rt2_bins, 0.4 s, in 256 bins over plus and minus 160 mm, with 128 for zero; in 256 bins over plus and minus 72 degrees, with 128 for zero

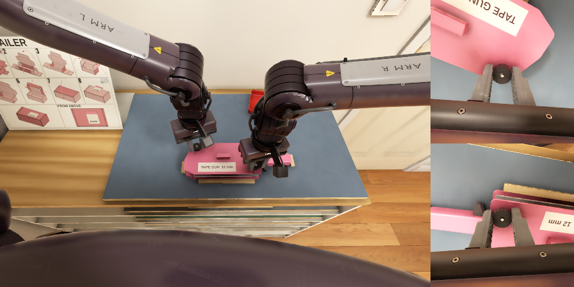R 384 -85 79, 0 0 -100, -35 94 0, 24. L 428 94 80, 0 0 -100, -45 89 0, 24. Base. Camera 125 7 585, 53 6 -84, 10 -99 0

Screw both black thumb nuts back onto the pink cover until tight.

0 128 128 128 128 127 127 176 128 128 129 127 128 127 177 128 128 128
